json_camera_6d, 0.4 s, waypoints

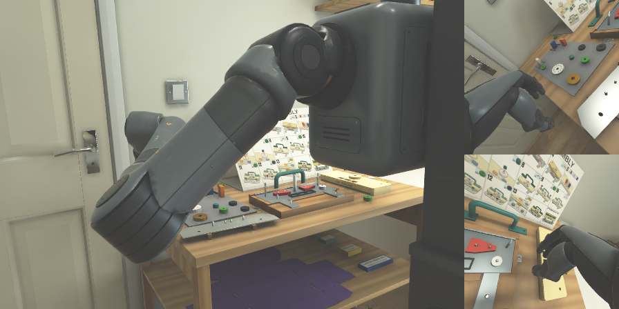R 359 30 1166, 5 98 18, -2 -18 98, 27, tips 17 25 124, 25 68 125, 6 69 125, -13 40 67. L -177 115 901, 4 98 19, 16 18 -97, 54, tips 17 -10 124, 27 -81 124, 6 -81 124, -13 -41 67. Base. Camera 356, -4 -98 -18
{"right": {"position": [0.359, 0.030, 1.166], "rotation": [-0.998, 0.055, -0.009, -0.018, -0.181, 0.983], "gripper": 0.027, "thumb": [0.017, 0.025, 0.124], "index": [0.025, 0.068, 0.125], "middle": [0.006, 0.069, 0.125], "ring": [-0.013, 0.040, 0.067]}, "left": {"position": [-0.177, 0.115, 0.901], "rotation": [0.987, -0.072, 0.146, 0.157, 0.178, -0.972], "gripper": 0.054, "thumb": [0.017, -0.010, 0.124], "index": [0.027, -0.081, 0.124], "middle": [0.006, -0.081, 0.124], "ring": [-0.013, -0.041, 0.067]}, "base": [0.000, 0.000, 0.000]}

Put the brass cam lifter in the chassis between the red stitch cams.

{"right": {"position": [0.403, 0.006, 1.179], "rotation": [-0.928, 0.111, -0.355, -0.369, -0.150, 0.917], "gripper": 0.027, "thumb": [0.017, 0.025, 0.124], "index": [0.025, 0.069, 0.125], "middle": [0.006, 0.069, 0.125], "ring": [-0.013, 0.040, 0.067]}, "left": {"position": [-0.098, 0.137, 0.970], "rotation": [0.998, -0.034, -0.061, -0.053, 0.184, -0.981], "gripper": 0.049, "thumb": [0.017, -0.013, 0.124], "index": [0.027, -0.081, 0.124], "middle": [0.006, -0.081, 0.124], "ring": [-0.013, -0.040, 0.067]}, "base": [0.000, 0.000, 0.000]}
